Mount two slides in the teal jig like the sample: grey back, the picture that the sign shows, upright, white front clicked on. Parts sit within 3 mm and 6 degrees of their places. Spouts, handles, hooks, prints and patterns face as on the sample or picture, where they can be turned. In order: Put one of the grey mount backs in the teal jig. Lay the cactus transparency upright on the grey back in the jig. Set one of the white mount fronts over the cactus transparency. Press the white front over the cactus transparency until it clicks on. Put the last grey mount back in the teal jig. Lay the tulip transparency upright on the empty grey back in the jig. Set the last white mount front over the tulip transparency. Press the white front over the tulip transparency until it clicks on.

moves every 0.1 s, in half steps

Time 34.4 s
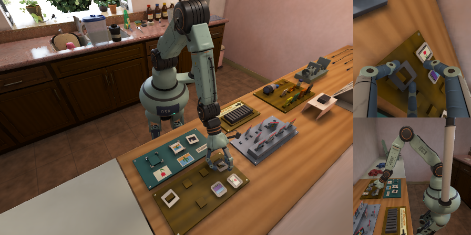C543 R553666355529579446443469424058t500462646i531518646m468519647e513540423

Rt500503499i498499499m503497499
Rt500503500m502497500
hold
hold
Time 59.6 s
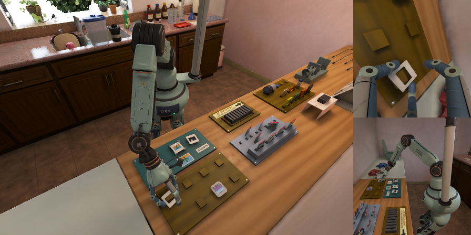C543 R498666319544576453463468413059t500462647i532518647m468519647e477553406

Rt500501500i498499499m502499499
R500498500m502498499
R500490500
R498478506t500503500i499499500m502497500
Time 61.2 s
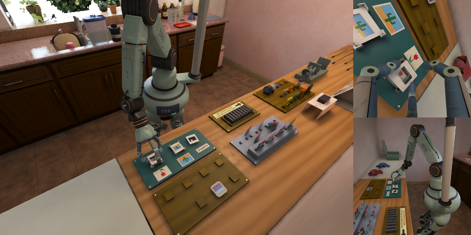C543 R478661360537576446450468420057t500463647i530517646m468519647e470533425

R498504506
R499502502502500501500
R500500500
hold
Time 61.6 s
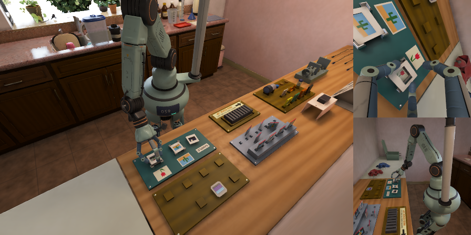C543 R478661361536577447450468420057t500463647i530517646m468519647e469533425

hold
R500508500
R500516500501502498500
R500518500
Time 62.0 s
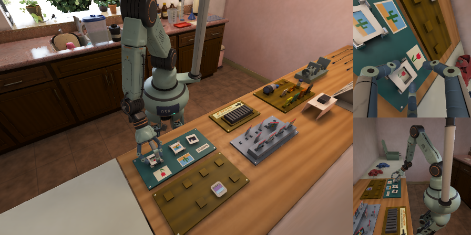C543 R478663361536577447449469420057t500463647i530517646m468519647e469534424

R500516500
R500510500
hold
hold
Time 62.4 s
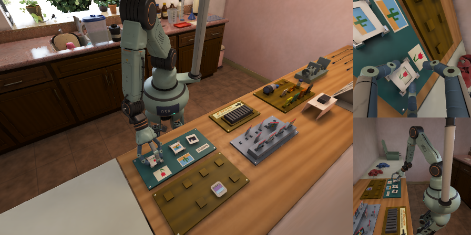C543 R478665361536577447449469420057t500463647i530517646m468519647e468536422

Rt500501499
Rt500501500m501499500
Rt500499500i501501500m499501500
Rt500497500i503502500m497502500
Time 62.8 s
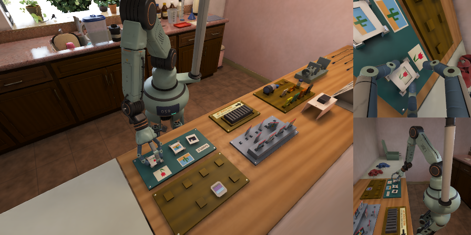C543 R478665361536577447449469420058t500462647i530517646m467520647e468536422

Rt500495500i505503500m495503500
Rt500494500i507504501m495502500
Rt500496500
hold
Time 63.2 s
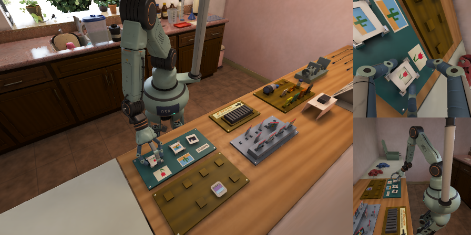C543 R478665361536577447449469420071t500456647i537521647m463522647e468536422

hold
hold
R501484498499500502500t500506500i494497500m505496500
R499470497501500503500t500512500i489494500m511493500
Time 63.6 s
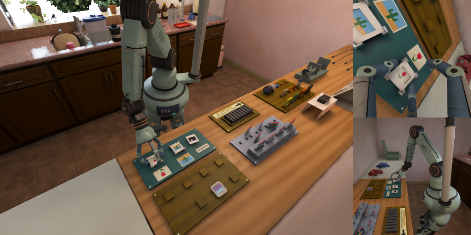C543 R478663361536577447449468420065t500459647i535520647m465520647e469535423

R501470498505500503500t500512500i489494500
R500482500509500504500t500504499i495497499m505497499
R498494499514500505500t500512496i485491494m515491494
R498500499515500506500t500504499i495497498m505497498
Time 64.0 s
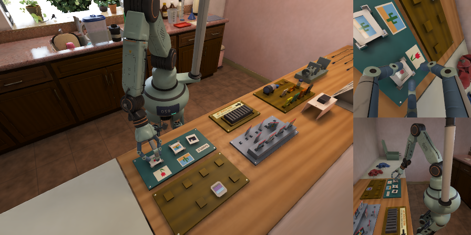C543 R478660361533582453450473418035t500473645i521512644m478512644e471531427

R498506499518498505500t500511497i488493495m512493495
R499510502518498505500t500499501i501500501m500500501
R499512502513500506500t500497502i506504503m495503503
R499514502508500503500i508505504
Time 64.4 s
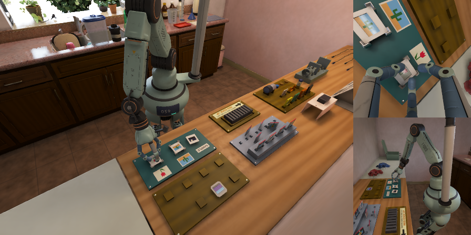C543 R478662361530588462451480415035t500473646i521512645m478512645e473532426

R500516500504500501500
R498518499
R500518500
R502520501
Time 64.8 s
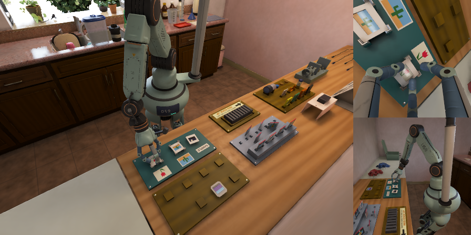C543 R478664361530588463451481415038t500473646i524514647m479514645e472533424

R501524498m496501502
R499526497t500497501m494500503
Rt500496502m492499503
Rt500495503m491499504
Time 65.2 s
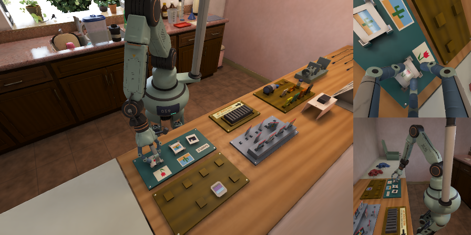C543 R478665362530588464451482415037t500475644i524514647m481516644e472534423

Rt500494503m490499504
Rt500493504m489499504
R499520494t500486504i506503500m482502504
R499504494t500470503i516509500m468510503
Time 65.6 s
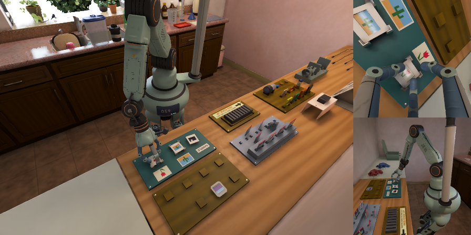C543 R478665361530588464451482415040t500473645i527516647m480515645e472534423

R499482497497500501500t500464501i517509500m462513501
R500452500491500499500t500469500i512507500m461514500
R499424502483500496500t500498499m482507499
R498404503478500493500t500509500m506500500
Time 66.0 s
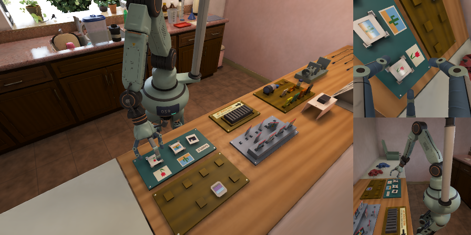C543 R477652361532584457451476416096t500444647i542524647m444528646e473528431

R499406504480500494500t500510500m514497501
R499422502483500493500m512497500
R499438502487500494500t500502500
R499460502492500497500
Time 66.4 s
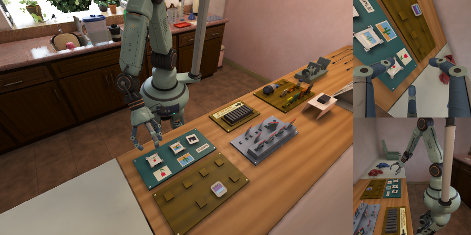C543 R477638362535578448449469419083t500451647i542524647m457525647e475520444

R500478500496500499500
hold
hold
hold
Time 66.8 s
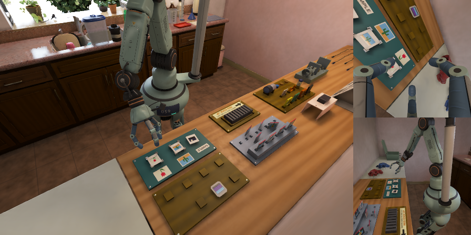C543 R477635362535577447449468420082t500451647i542524647m457525646e476519446

hold
hold
hold
hold
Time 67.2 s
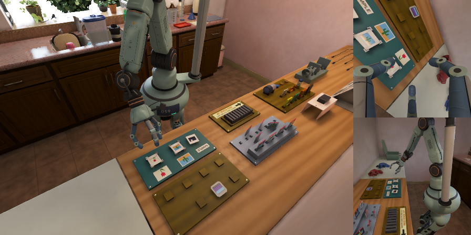C543 R477635362535577447449468420082t500451647i542524647m457525646e476519446

hold
hold
hold
hold
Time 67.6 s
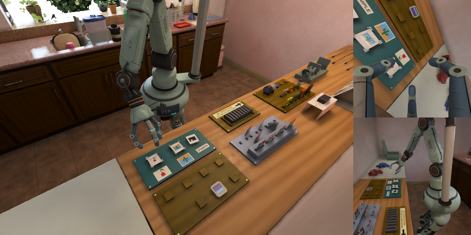C543 R477635362535577447449468420082t500451647i542524647m457525646e476519446

hold
hold
hold
hold
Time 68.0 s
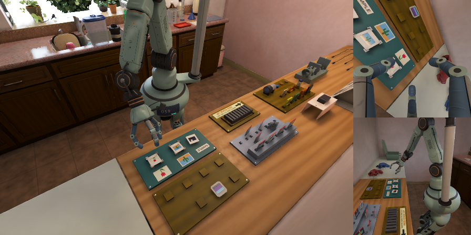C543 R477635362535577447449468420082t500451647i542524647m457525646e476519446

done
